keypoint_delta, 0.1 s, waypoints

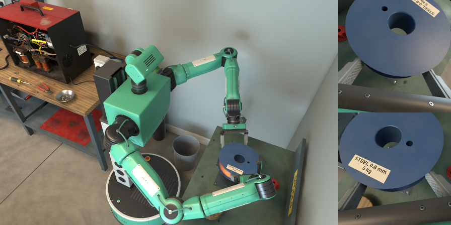R 351 1027 620, -7 73 68, 100 1 9, 110. L 337 1029 793, 4 74 -67, -100 -2 -8, 110. Base. Camera 1204, 0 70 71, 100 0 0

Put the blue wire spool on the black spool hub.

R498514511502497505502494504 L495514497507496495498492492 B500500501
